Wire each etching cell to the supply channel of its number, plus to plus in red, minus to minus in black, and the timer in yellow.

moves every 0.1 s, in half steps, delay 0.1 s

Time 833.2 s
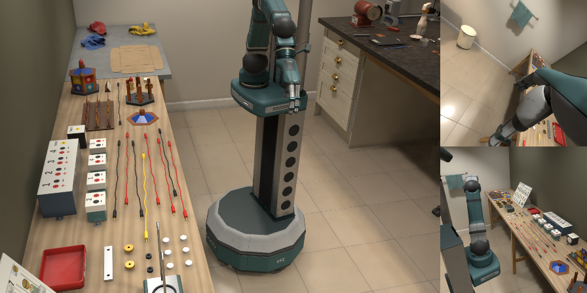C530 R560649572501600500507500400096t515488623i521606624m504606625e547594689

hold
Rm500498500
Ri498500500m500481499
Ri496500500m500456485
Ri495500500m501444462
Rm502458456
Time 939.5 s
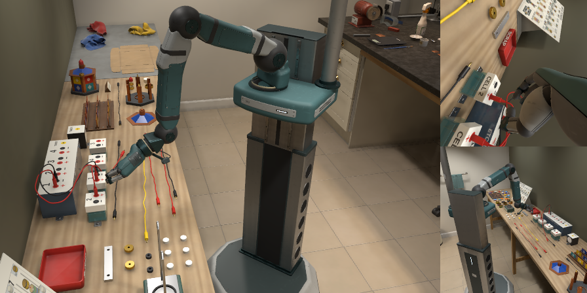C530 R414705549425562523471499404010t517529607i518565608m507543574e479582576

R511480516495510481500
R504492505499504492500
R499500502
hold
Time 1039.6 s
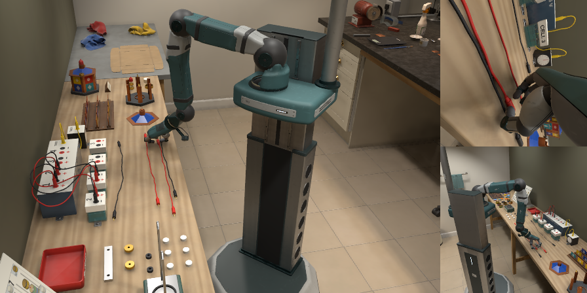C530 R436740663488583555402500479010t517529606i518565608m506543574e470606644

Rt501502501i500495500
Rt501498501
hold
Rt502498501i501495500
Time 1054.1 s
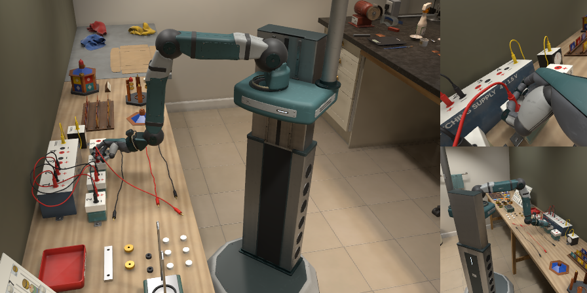C530 R389720595435547440432500573001t522536604i519558609m507545562e462612607

R505488504497502500500t500495501i500507499m500500501
R516476515499504502500t498492502i499507499m500499505
R532464524501504498500t496494502i498504500m500498507
R547454528505502494500t497498501m500498507
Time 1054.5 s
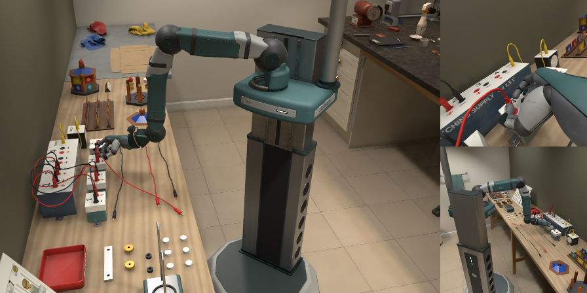C530 R392716598434548442434500575011t520529606i518565608m507544567e462607608

R559444525511500488500m499500506
R571436519515496484500t499501500i500499500m499500505
R568440514516494482500
R541462506510496487500m500500502
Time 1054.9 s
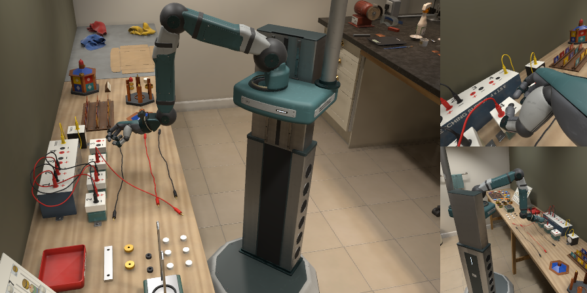C530 R406704603440560446433500574010t518529606i518565608m506543573e468588611

R513488500
hold
hold
hold
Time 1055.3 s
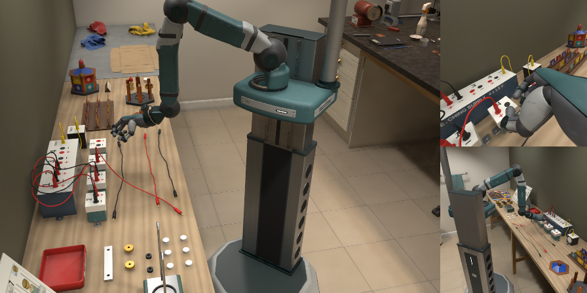C530 R407703603442562446432500573010t518529606i518565608m506543574e470585611

R509504527516496499500
R516508555531494496500
R519508567536492492500
R522508567537492491500
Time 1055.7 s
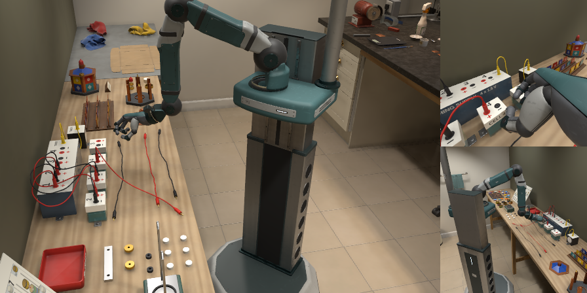C530 R410704612446572456429490570010t518529606i518565608m506543574e470584616

R522510567537492491500
R522510567537492491500
R521510569536490489500
R521510569535490487500
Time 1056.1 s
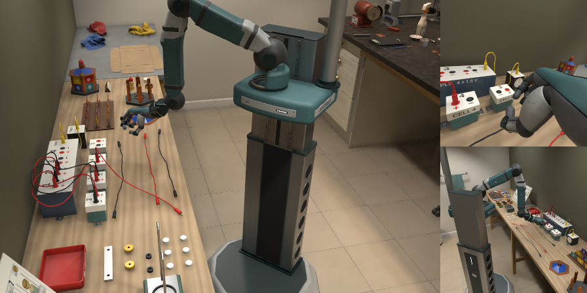C530 R415707627454585474424477561010t518529606i518565608m506543574e472583624

R521510569535490487500
R521510569535490487500
R521510569534490485500
R521510569534488485500
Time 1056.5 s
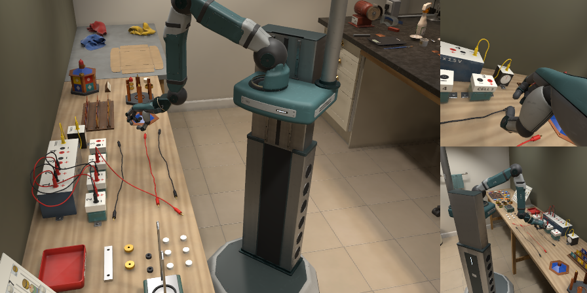C530 R420709642464593494417471548010t518529606i518565608m506543574e475582631

R522510567533488483500
R522510567533488483500
R522512570532488481500
R522516570532486481500
